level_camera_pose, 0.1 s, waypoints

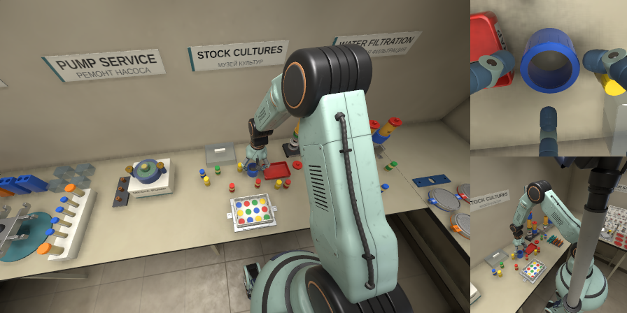R 90 700 451, 0 100 0, -86 0 50, 67, tips 0 -41 146, 36 21 147, -36 21 147. Base. Head -9 54. Camera 770, 0 81 58, 100 0 0
R523675363500600500414500550067t500500500i500500500m500500500 B500500500 E500500

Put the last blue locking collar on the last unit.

R523675363500600500414499550067
